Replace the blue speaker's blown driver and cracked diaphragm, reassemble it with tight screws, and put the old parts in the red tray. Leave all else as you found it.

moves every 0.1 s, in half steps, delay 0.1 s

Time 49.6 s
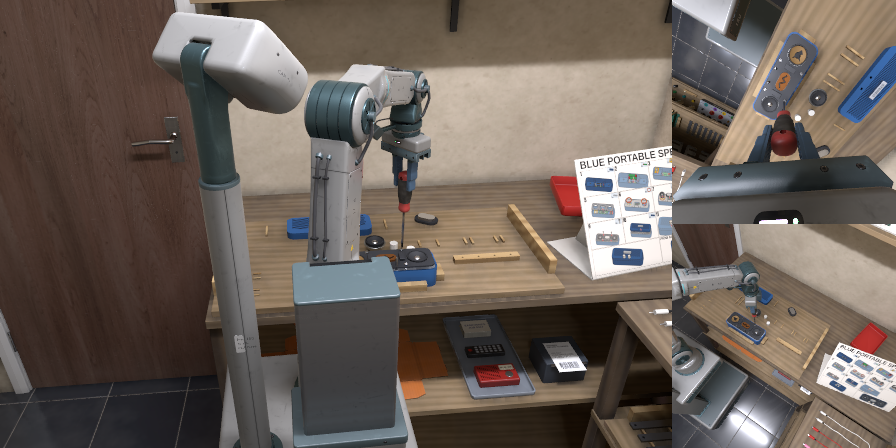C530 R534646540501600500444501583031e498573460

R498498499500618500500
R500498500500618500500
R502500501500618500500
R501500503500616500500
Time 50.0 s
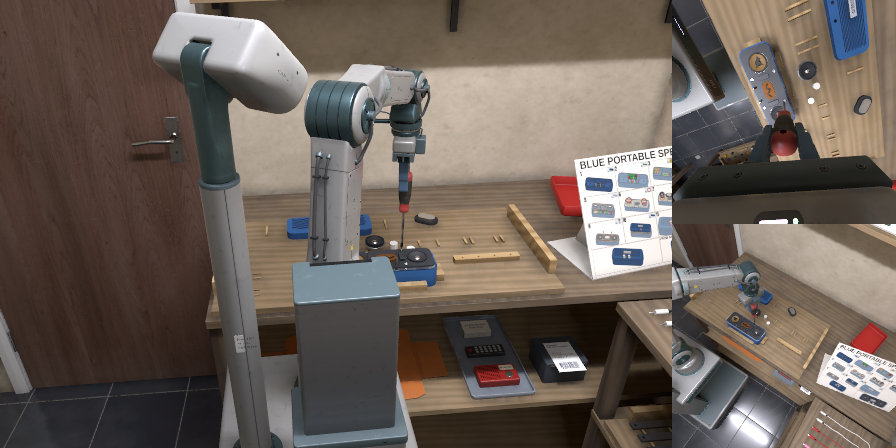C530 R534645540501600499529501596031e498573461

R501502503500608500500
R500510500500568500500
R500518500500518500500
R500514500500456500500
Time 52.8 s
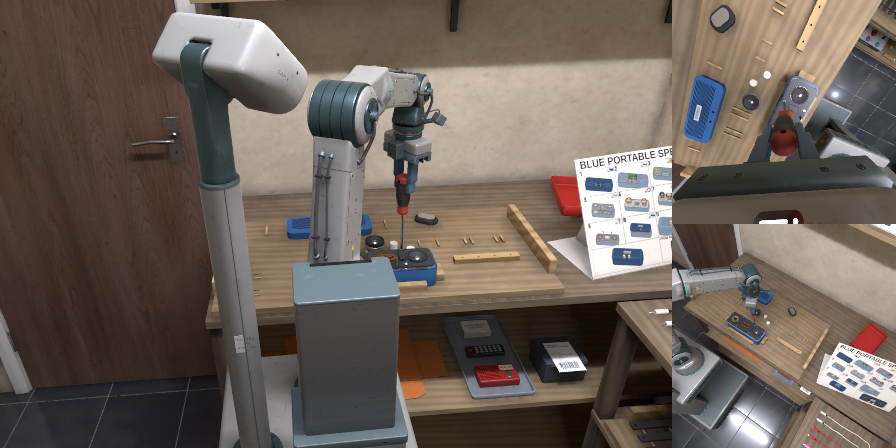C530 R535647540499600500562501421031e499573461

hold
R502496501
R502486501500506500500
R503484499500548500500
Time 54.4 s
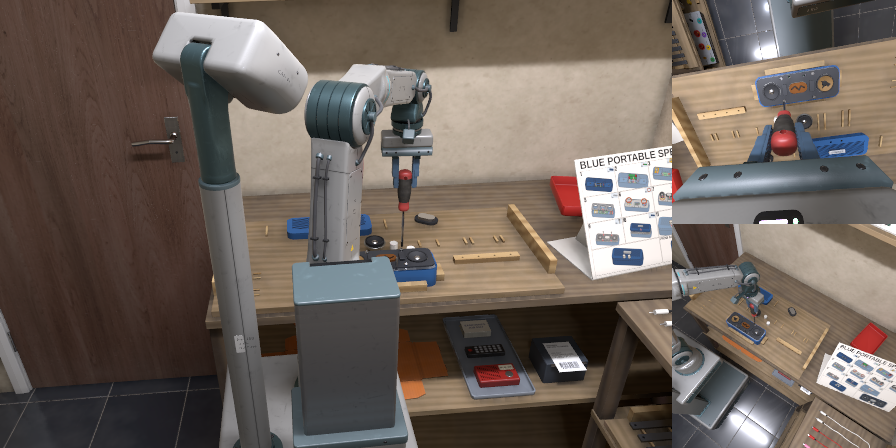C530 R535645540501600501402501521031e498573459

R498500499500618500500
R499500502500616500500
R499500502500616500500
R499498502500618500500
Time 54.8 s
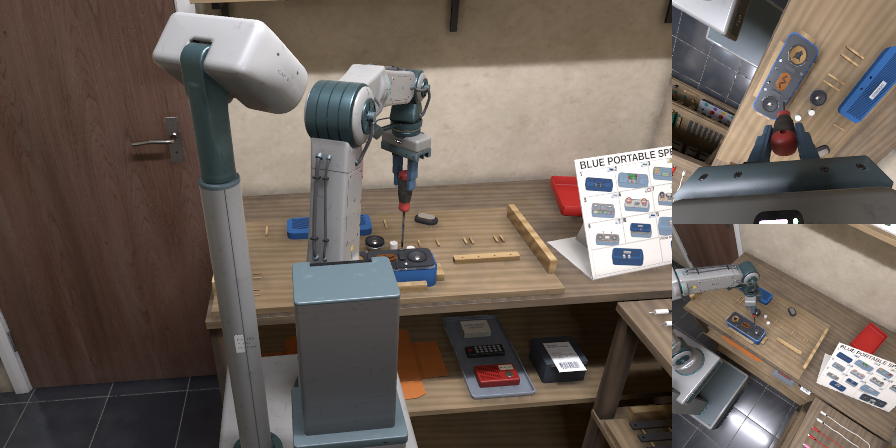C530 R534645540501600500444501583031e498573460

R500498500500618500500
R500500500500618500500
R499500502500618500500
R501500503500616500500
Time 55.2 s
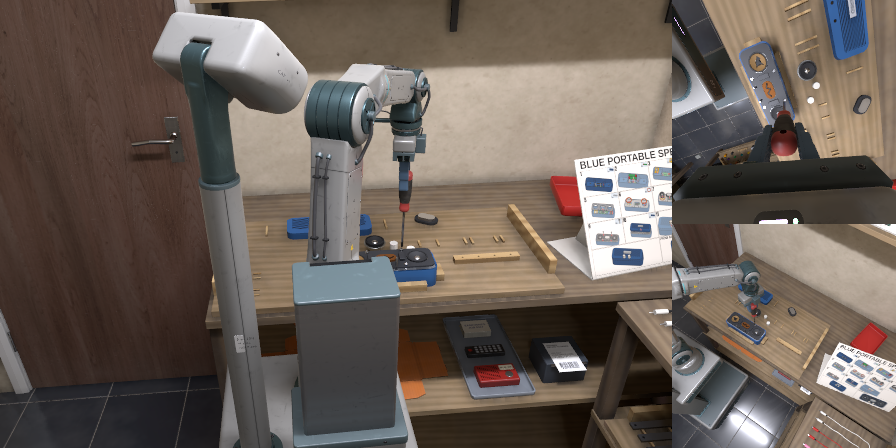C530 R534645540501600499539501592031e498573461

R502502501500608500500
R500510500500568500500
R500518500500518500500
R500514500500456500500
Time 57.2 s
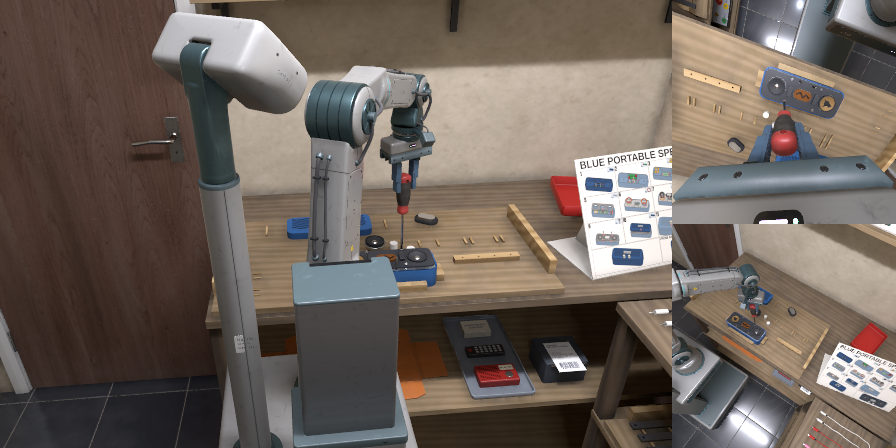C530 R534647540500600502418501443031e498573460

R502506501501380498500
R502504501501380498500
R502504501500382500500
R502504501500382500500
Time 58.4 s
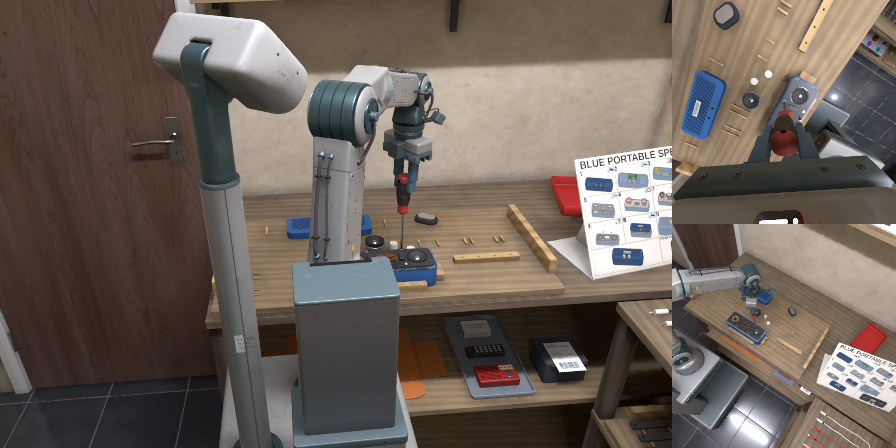C530 R535646540499600500560501420031e499573461

R500494500500592500500
R501498498500614500500
R501498498500618500500
R500498500500616500500
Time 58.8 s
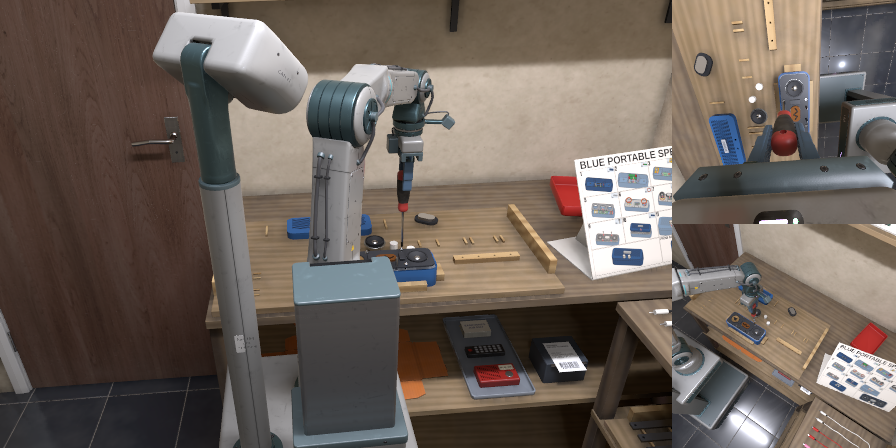C530 R535645540499600501487501401031e499573460

R501500498500616500500
R499500497498618499500
R498500499498618499500
R498500499500616500500
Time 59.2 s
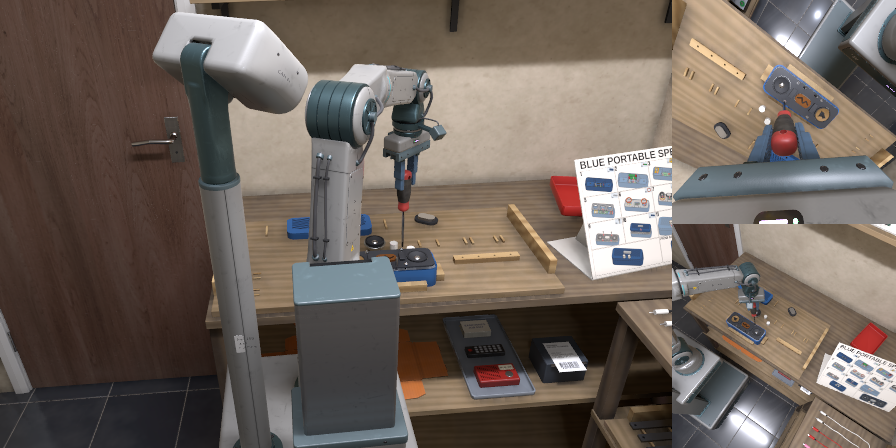C530 R535645540500600501415501447031e498573459

R501500498500618500500
R500498500500618500500
R497500501500616500500
R497500501500616500500
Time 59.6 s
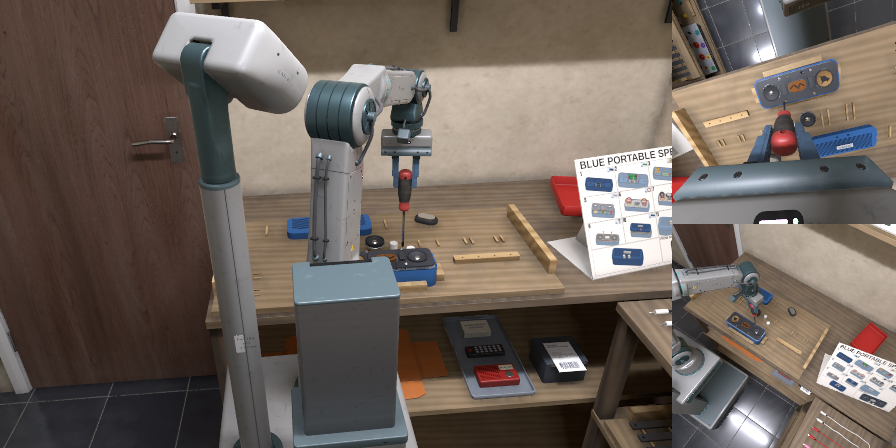C530 R535645540501600501405501531031e498573459

R500500500500618500500
R500500500499618502500
R499500502500618500500
R499498502500618500500
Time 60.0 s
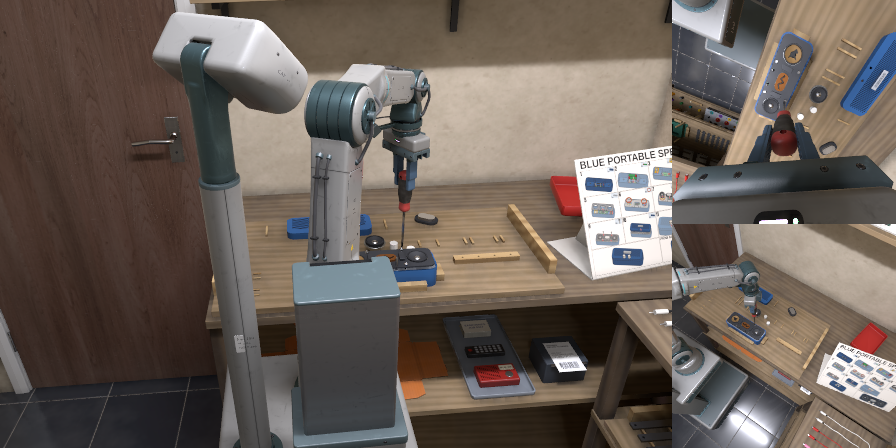C530 R534645540501600499454501589031e498573460

R499498502500618500500
R500500500500618500500
R500500500500616500500
R500500500500616500500
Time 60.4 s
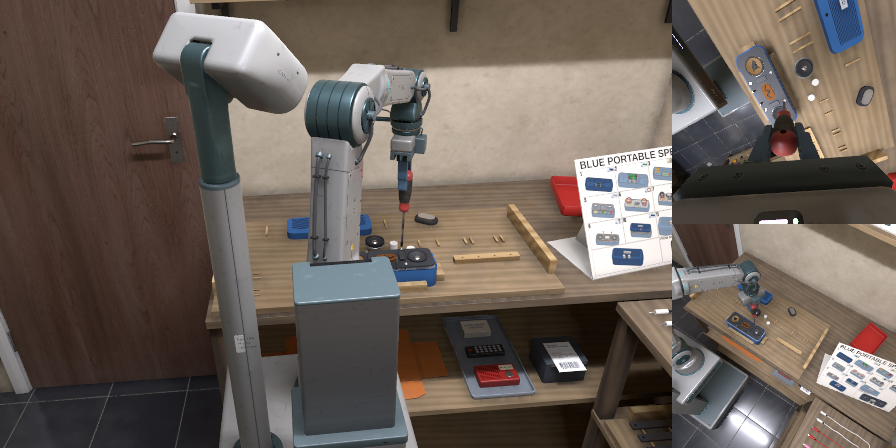C530 R534645540500600499539501592031e498573461

R502500501500610500500
R502510501500568500500
R499518502500516500500
R499514502501456498500
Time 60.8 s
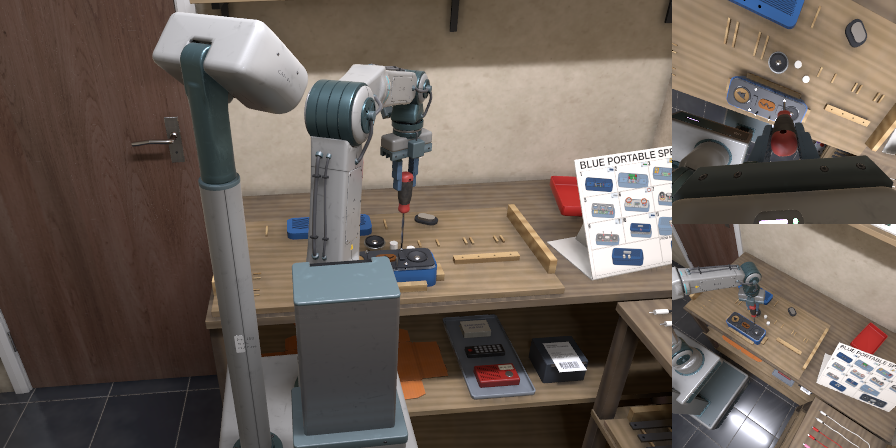C530 R534647540500600499585501553031e498573462

R498506499500408500500
R501506498500386500500
R501506498500382500500
R499506497500380500500
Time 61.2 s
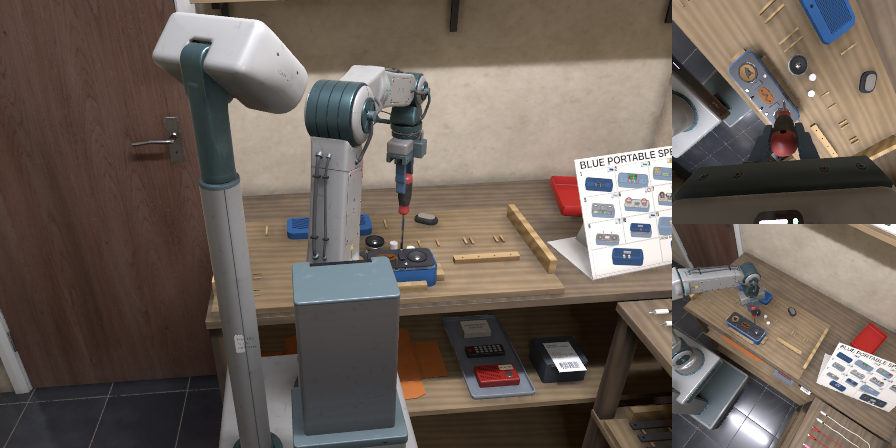C530 R534647540500600499535500594031e498573461

R501506498498380499500
R501506498498380499500
R501506498500382500500
R501506498500382500500
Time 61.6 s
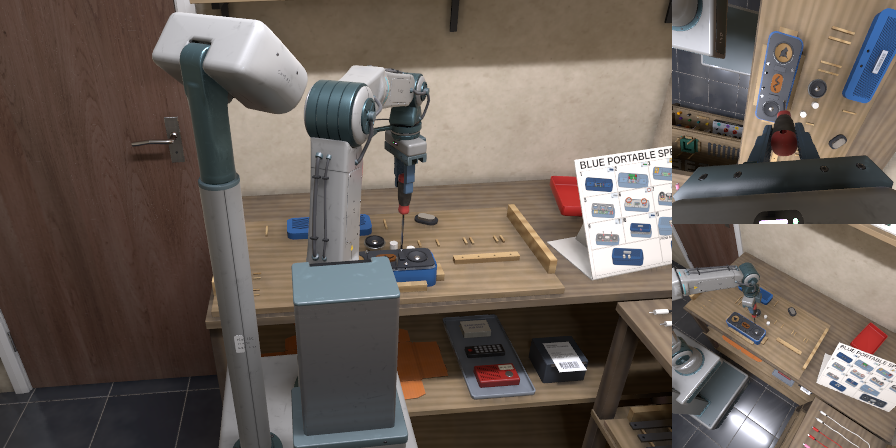C530 R534647540501600501441500581031e498573460

R503506499498380499500
R503506499498380499500
R503506499500382500500
R503506499500382500500
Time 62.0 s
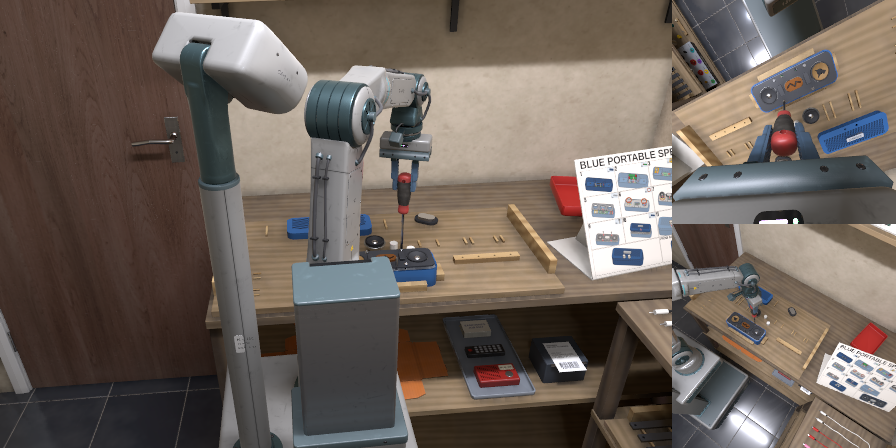C530 R535647540500600502400500506031e498573460

R502504501499380497500
R502504501499380497500
R502506501501380498500
R503506499500382500500
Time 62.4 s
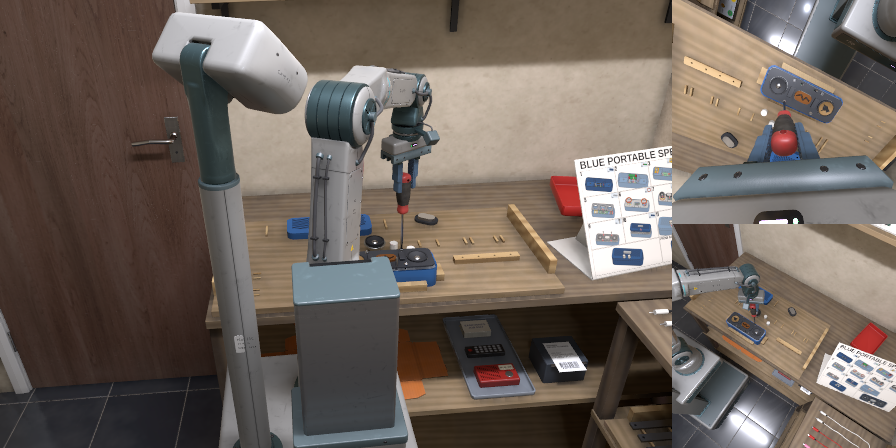C530 R535647540500600501425501434031e498573460

R502504501500382500500
R501504503499380497500
R499506502501380498500
R502504501500382500500
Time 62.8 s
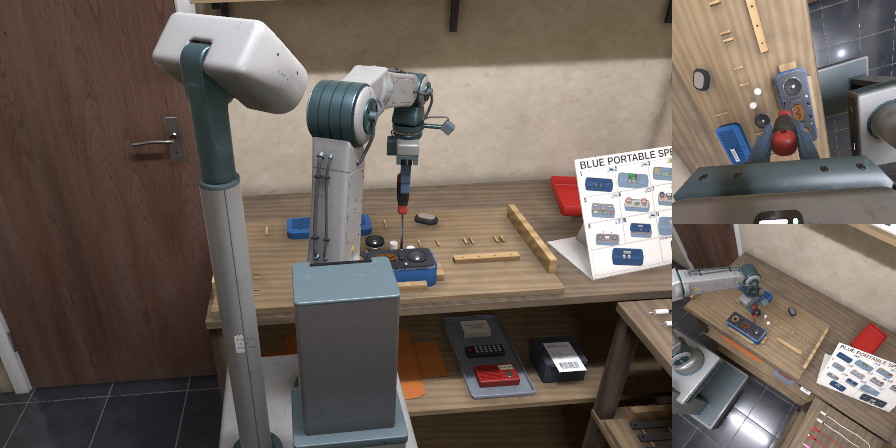C530 R535647540499600501503501400031e499573460

R502504501500390500500
R500504500500430500500
R500506500501472498500
hold
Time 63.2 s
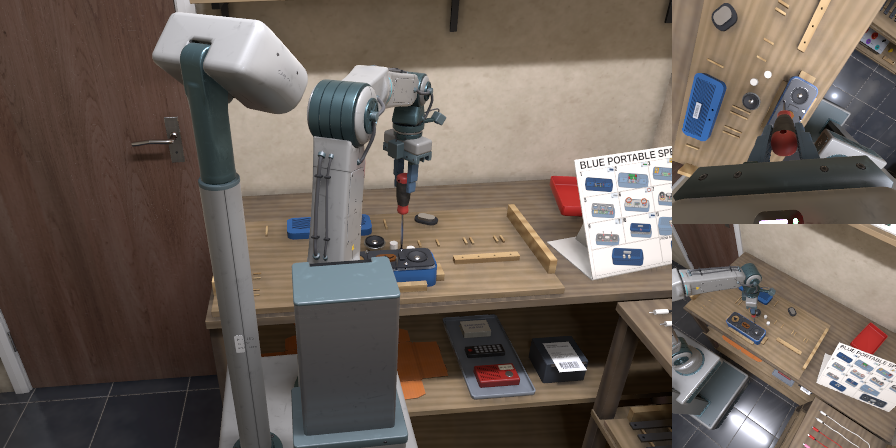C530 R535647540498600500561501421031e499573461

hold
R501494498
R501486498500508500500
R501486498500550500500
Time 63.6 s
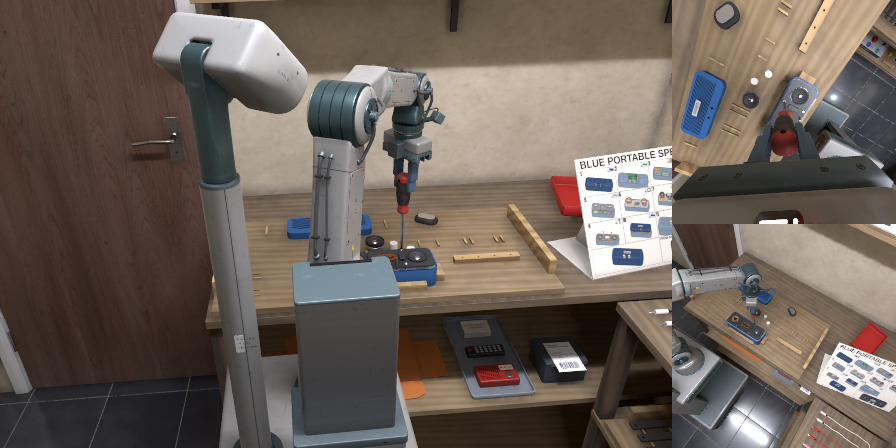C530 R535646540499600500560501420031e499573461

R500494500500592500500
R500498500500612500500
R500498500500616500500
R501498498500618500500
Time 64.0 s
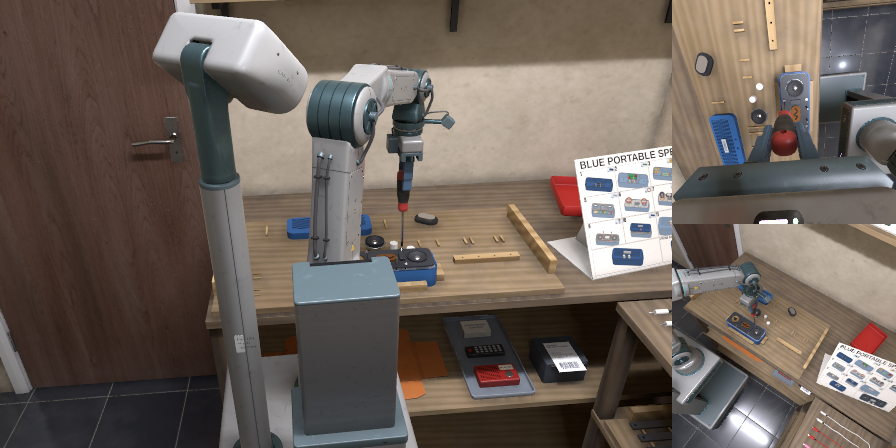C530 R535645540499600501499501400031e499573460

R501500498498618499500
R499500497497618501500
R498500499500618500500
R500500500500616500500
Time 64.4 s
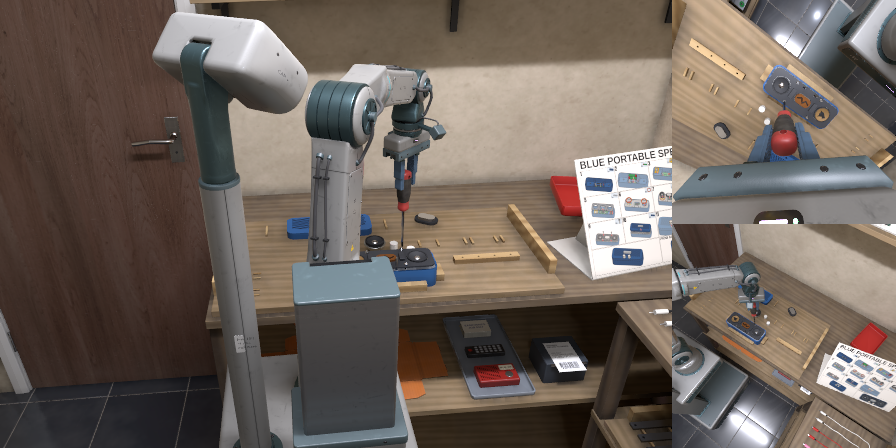C530 R535645540500600501422500438031e498573460

R498500499500616500500
R500500500500618500500
R498498499500618500500
R498498499499618502500
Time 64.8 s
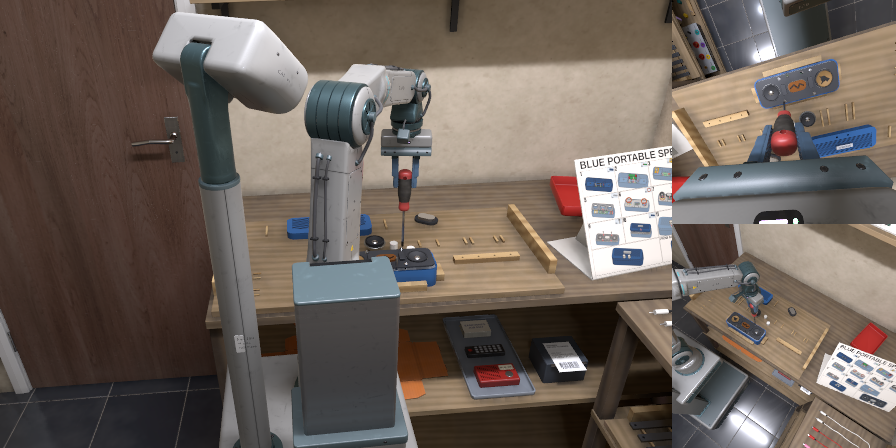C530 R535645540501600501402501521031e498573459

R499500502499618502500
R499500502500616500500
R499500502500616500500
R500500500500618500500
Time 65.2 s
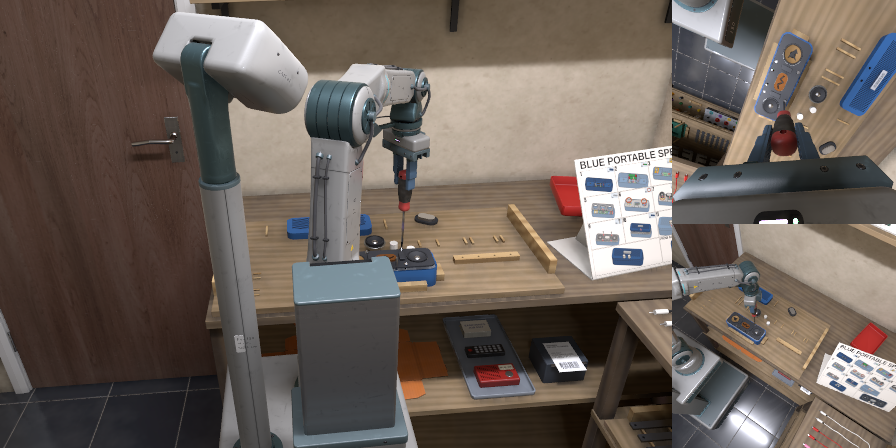C530 R534645540501600500453501588031e498573460

R500500500500618500500
R500498500500618500500
R499498502500618500500
R501500503498616499500
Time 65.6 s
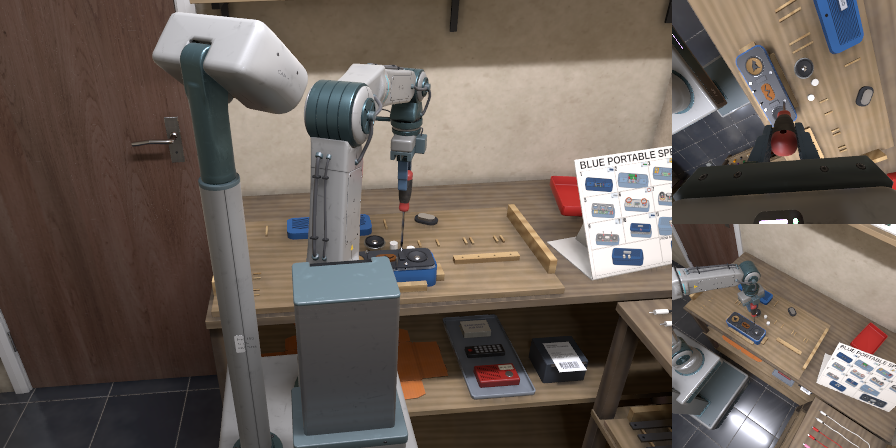C530 R534645540500600499549501587031e498573461

R502502501498608499500
R500510500500568500500
R500518500500518500500
R500514500500456500500
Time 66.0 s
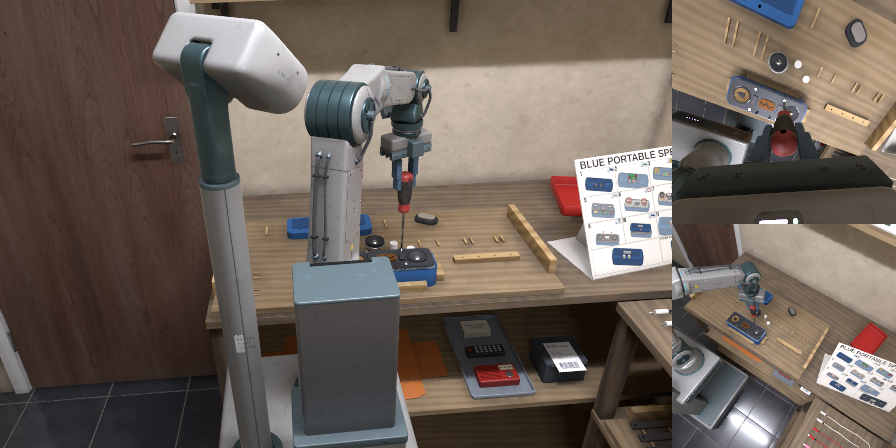C530 R534646540500600499586501552031e498573461

R498506499500406500500
R498506499500386500500
R501506498500382500500
R501506498500380500500
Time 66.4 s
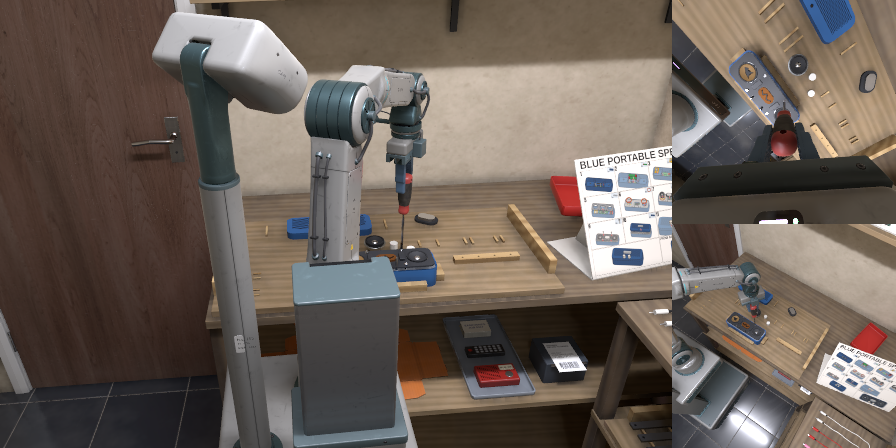C530 R534647540501600499535500594031e498573461

R501506498500380500500
R501506498498382499500
R501506498498382499500
R501506498500380500500
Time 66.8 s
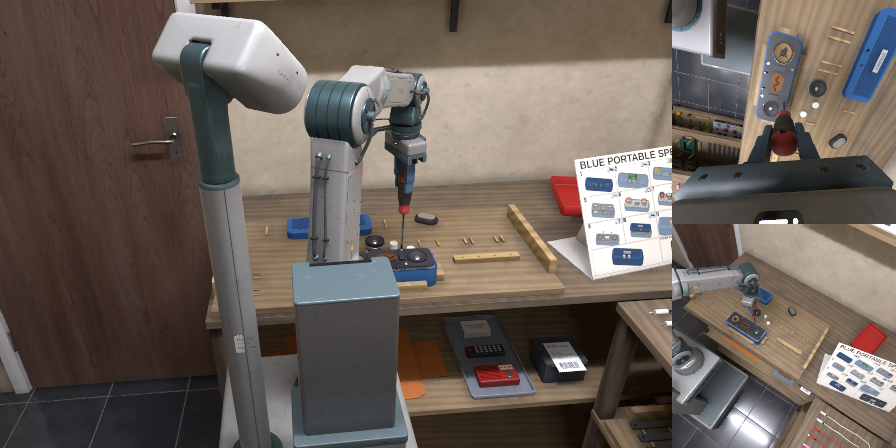C530 R534647540501600501441500581031e498573460

R503506499498380499500
R503506499498380499500
R503506499498382499500
R503506499498382499500
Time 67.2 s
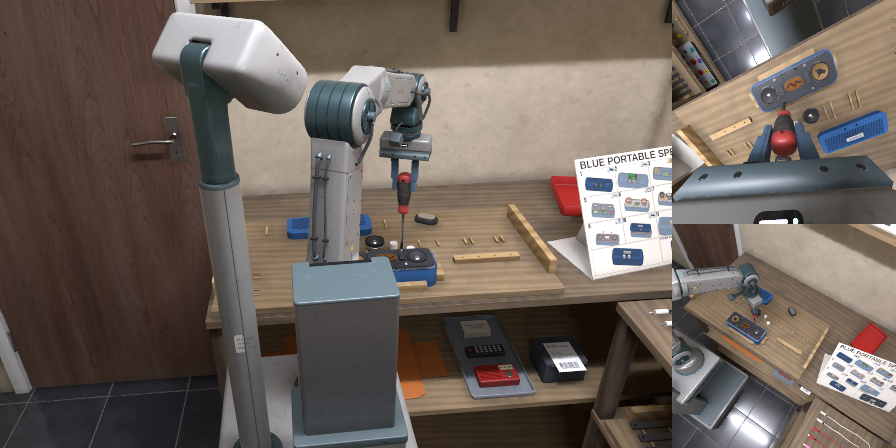C530 R535647540501600501401500516031e498573460

R503506499498380499500
R502506501498380499500
R503506499499382497500
R502506501501382498500
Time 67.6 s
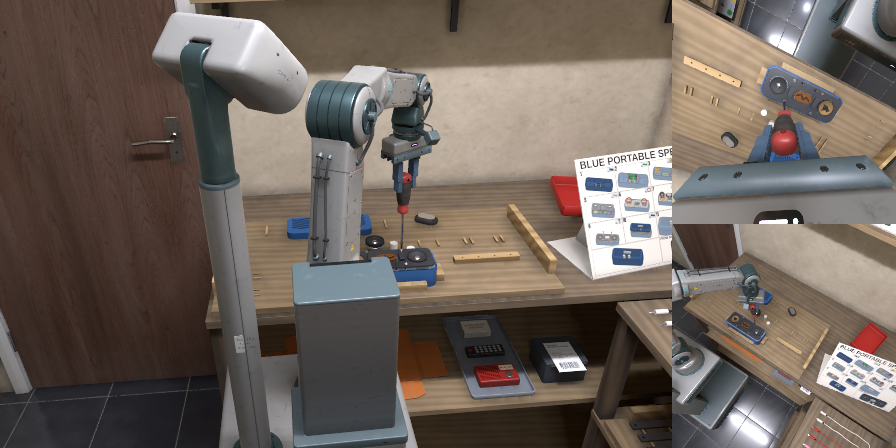C530 R535647540499600501432501427031e498573460

R502506501500380500500
R502506501498380499500
R500506500501380498500
R500506500501382498500
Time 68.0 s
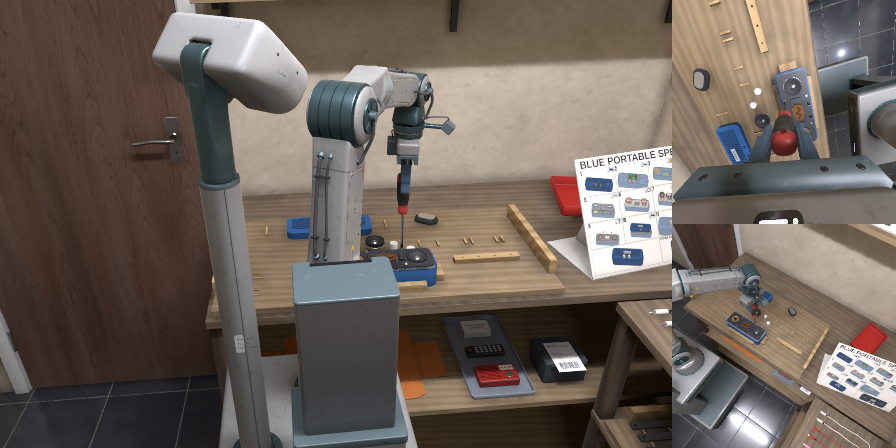C530 R535647540498600501514501401031e499573460

R500506500501390498500
R501506503498430499500
R502506501498472499500
R501506498500494500500
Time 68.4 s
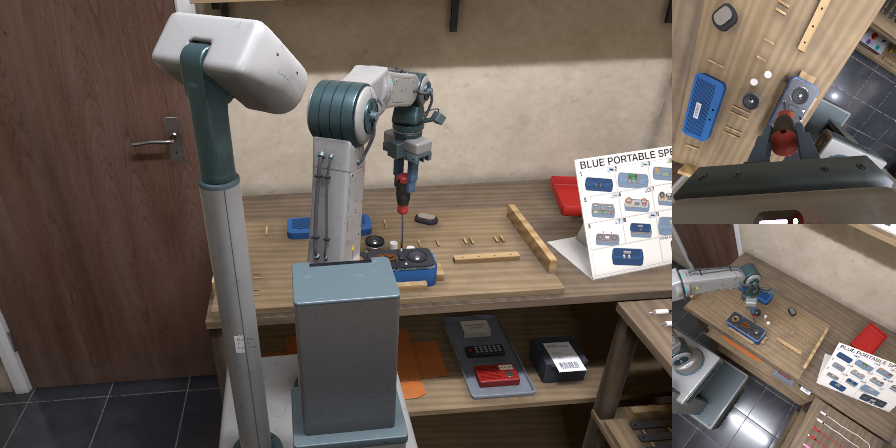C530 R535647540499600500562501422031e499573461

R501506498
R500504500
R502494501
R500484500500508500500
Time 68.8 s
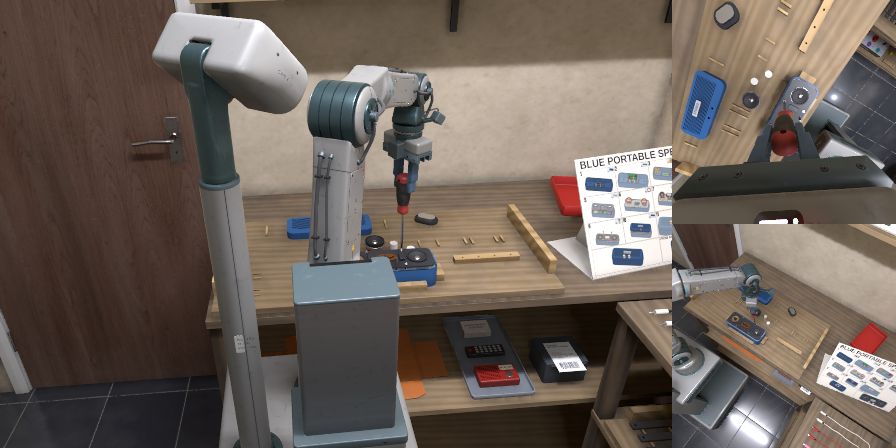C530 R535646540498600500562501422031e499573461

R501480498500548500500
R501482498500590500500
R498484496500610500500
R493484493498616499500
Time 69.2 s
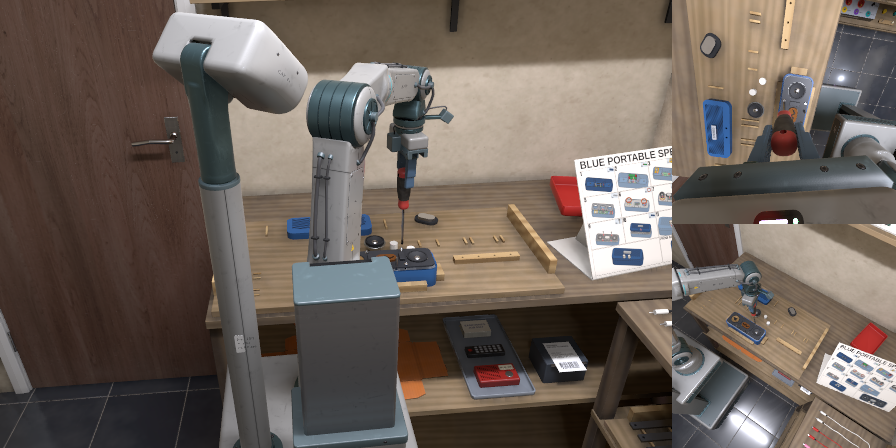C530 R535643540499600501511501401031e498573459

R489488488498616499500
R485492483500616500500
R480494476500616500500
R475496473500616500500
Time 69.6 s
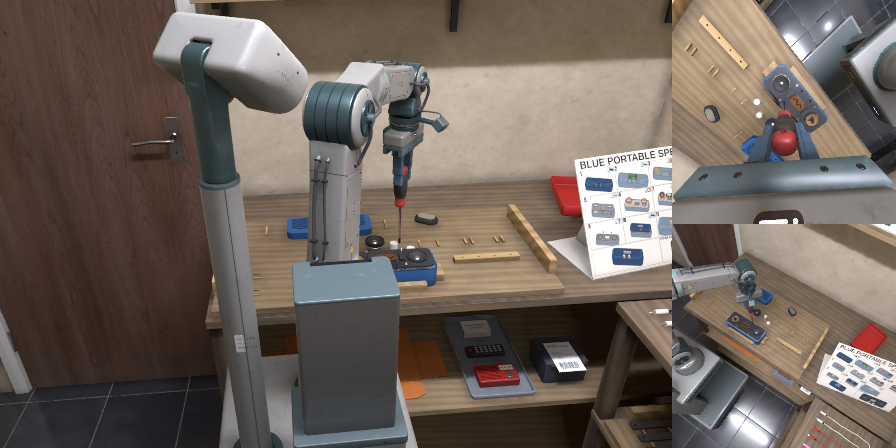C530 R531641536500600501431501428031e497572454

R472500471499616502500
R468500469499616502500
R468498469498614499500
R468498469498614499500
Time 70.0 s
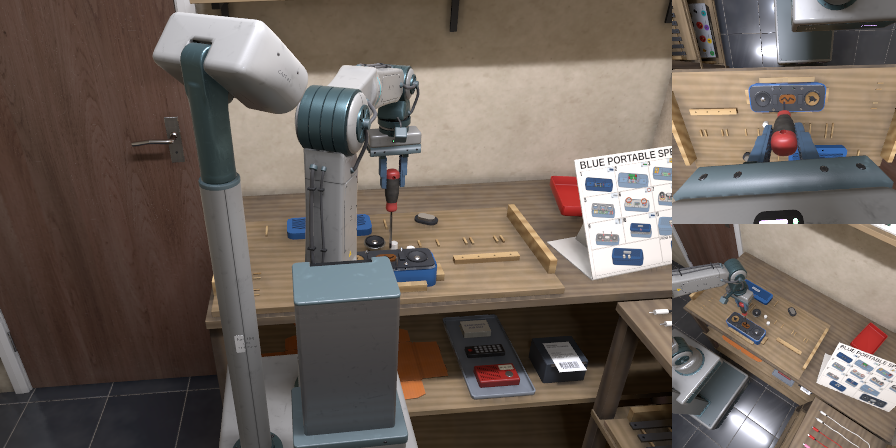C530 R526641530501600501400501496031e495572448

R468498469500616500500
R469498471500616500500
R474498475500616500500
R479500478500616500500
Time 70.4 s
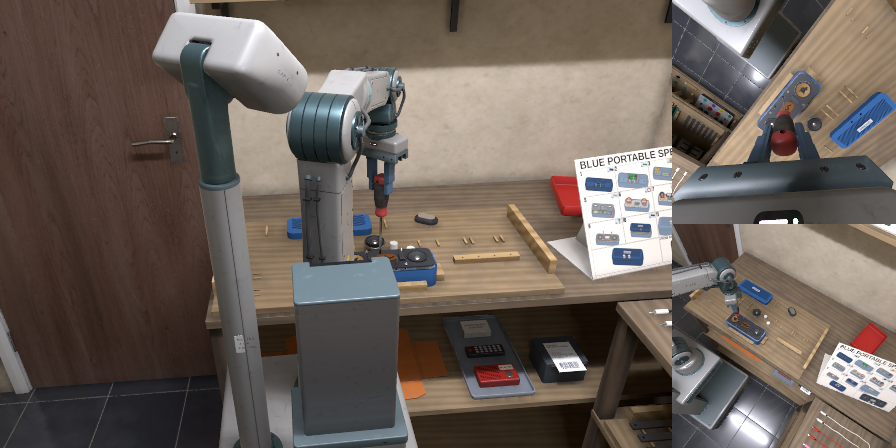C530 R519640524502600500432501573031e492572441

R482502483500616500500
R486504488500616500500
R492508494500616500500
R497510498500616500500
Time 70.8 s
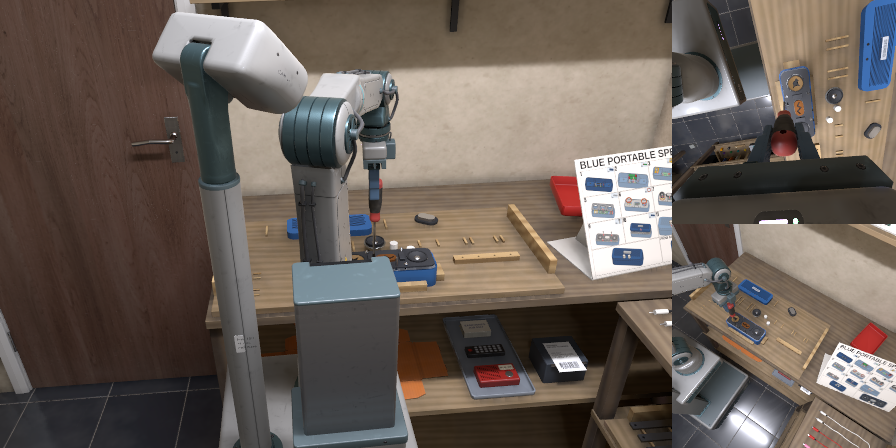C530 R515641521501600499523501597031e489572437

R499512502500616500500
R501512503501608498500
R502508501501568498500
hold
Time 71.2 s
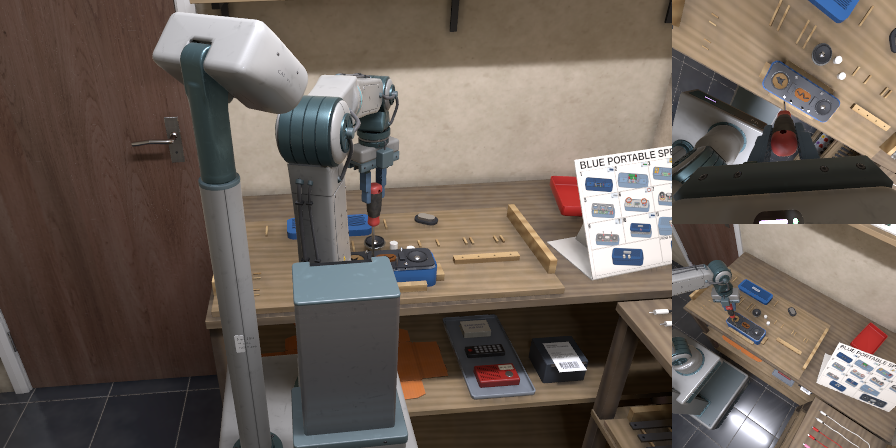C530 R515644521500600498582501558031e488572438

hold
R500498500500500500500
hold
R500500500
R495504507
R491506513498500499500
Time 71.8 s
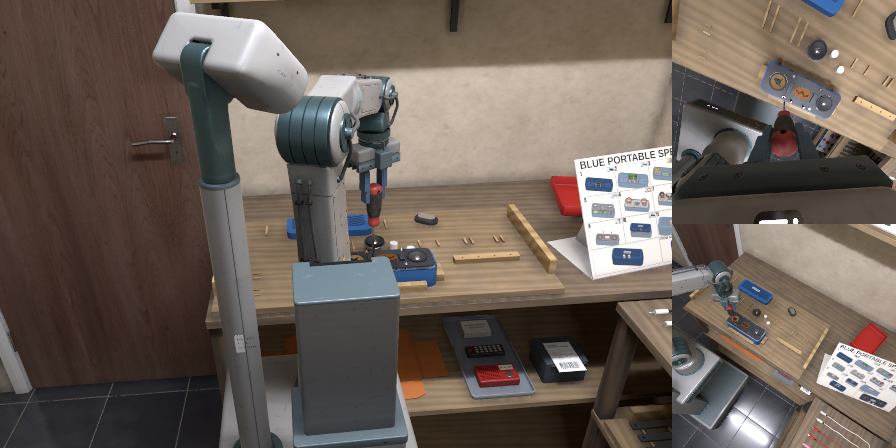C530 R515644521500600499582501557031e488572438

R492508512
R497510505
R497516501
R500520500500492500500
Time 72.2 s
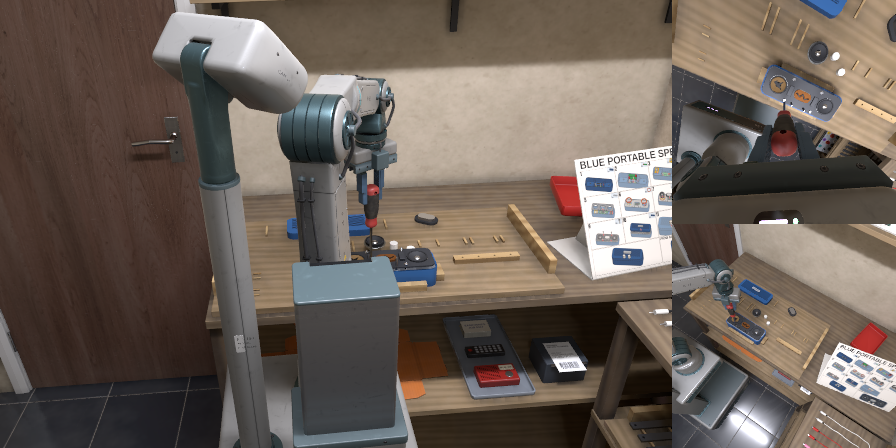C530 R514646523501600498583501557031e489572440

R500514500500450500500
R499508497500406500500
R499508497500384500500
R501508498500380500500
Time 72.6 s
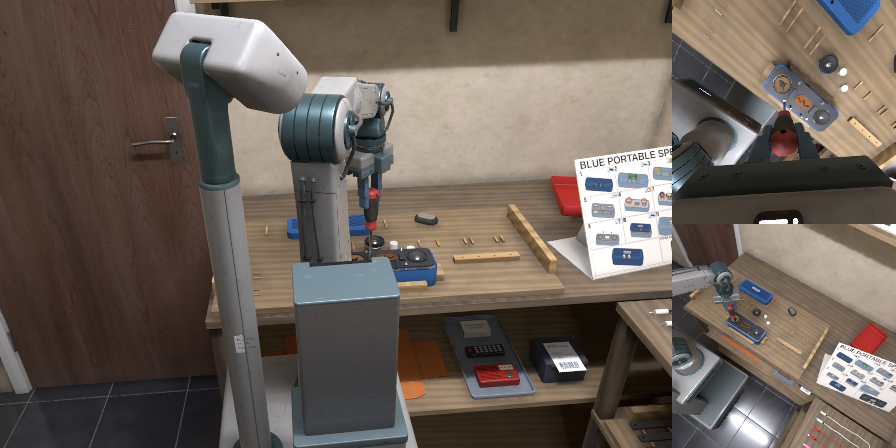C530 R514647523501600499557500582031e490572440

R501508498500380500500
R501508498500380500500
R501506498500380500500
R501506498500380500500
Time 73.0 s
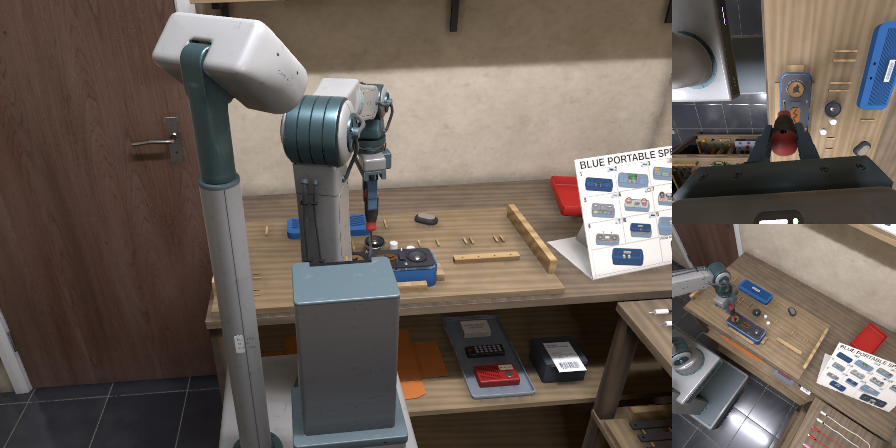C530 R514647522502600500472500596031e491572438

R503506499498380499500
R503506499498380499500
R503506499500380500500
R503506499500380500500
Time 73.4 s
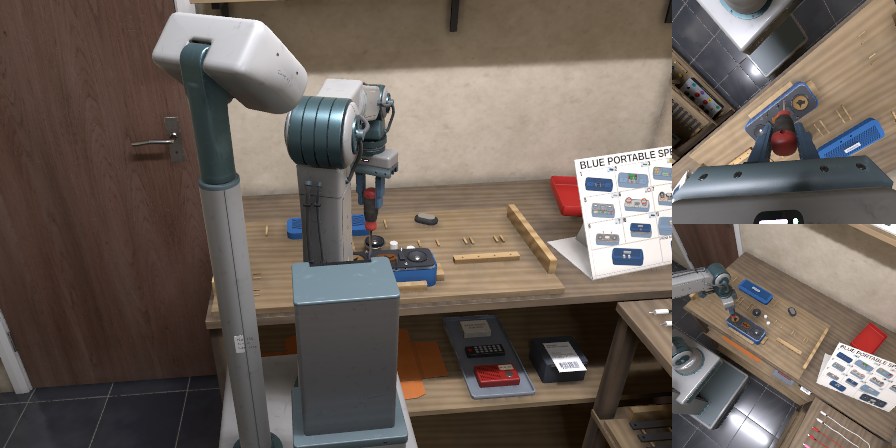C530 R514647522501600502408500538031e492572437

R503506499500378500500
R503506502498378499500
R502506501500380500500
R502506501500380500500
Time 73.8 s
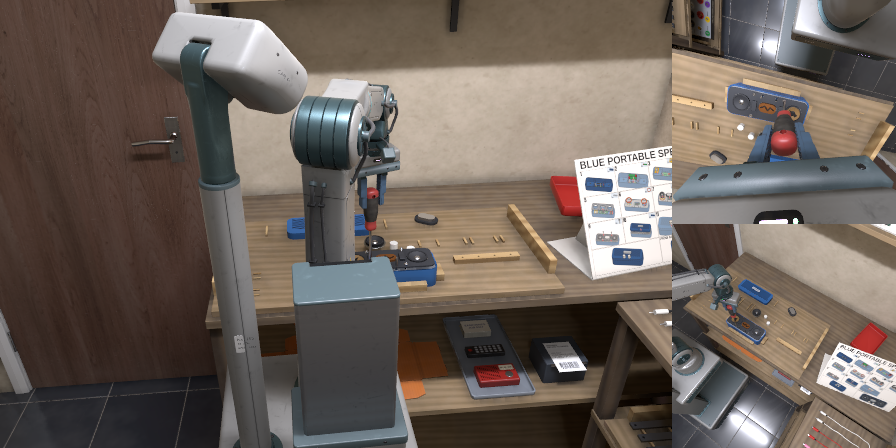C530 R514647522499600502413500451031e494572437

R502506501501380498500
R502506501500380500500
R501506503500380500500
R501506503501380498500
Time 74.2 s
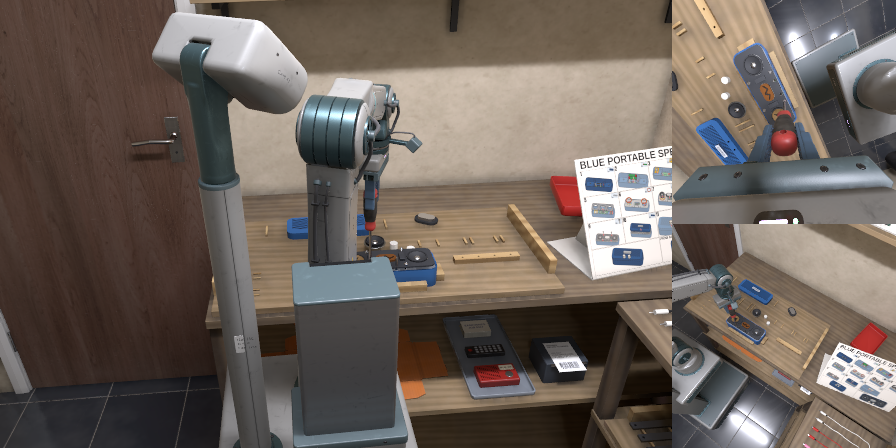C530 R515647522498600501484501401031e496572437

R499506502501380498500
R501506503500388500500
R502506501500430500500
R500506500500474500500
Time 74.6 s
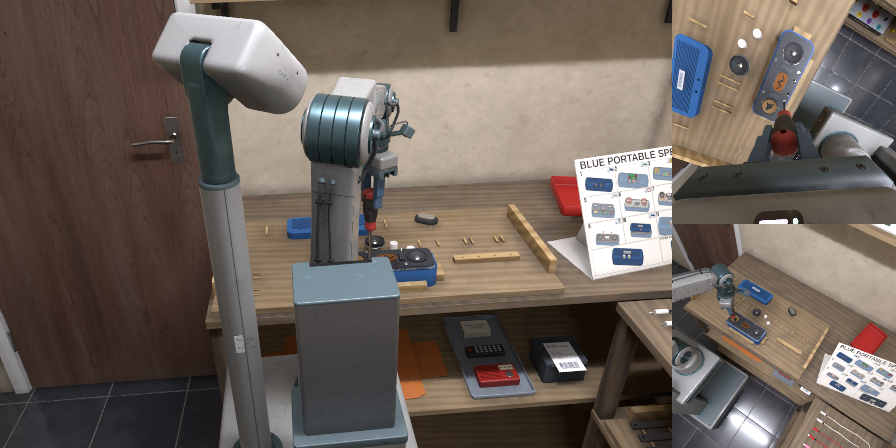C530 R514647523498600499570501429031e498572439

hold
hold
R500494500e493500500
R500486500500508500500
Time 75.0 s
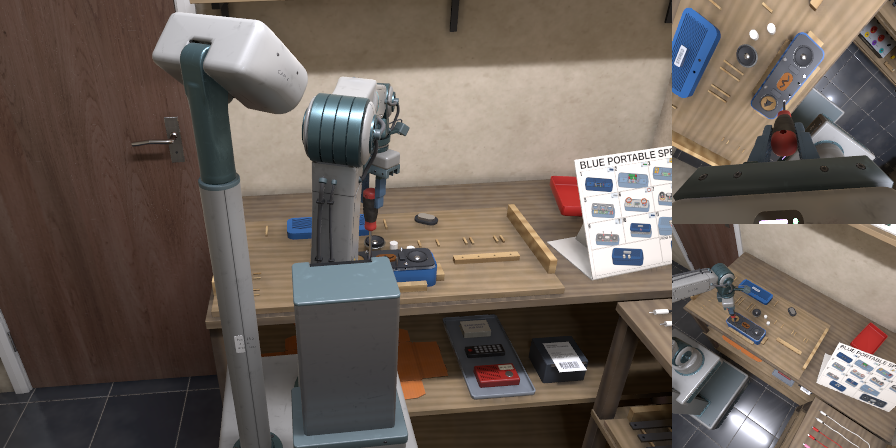C530 R514647523498600499573501432031e497572438

R501486498500548500500
R501494498500592500500
R501498498500614500500
R501498498498618499500
